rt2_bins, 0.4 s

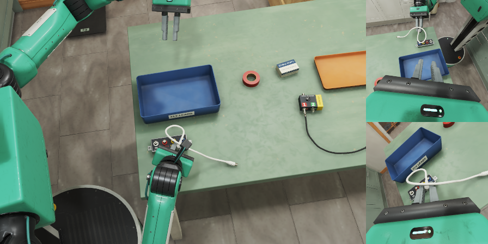R 522 10 95, 34 71 -61, 78 -58 -24, 12. L 596 298 272, -31 -65 -70, -86 50 -9, 22. Camera 442 -522 1173, 10 49 -87, 95 -30 -6

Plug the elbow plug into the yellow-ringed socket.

0 121 129 112 108 90 136 254 128 128 128 128 128 128 204
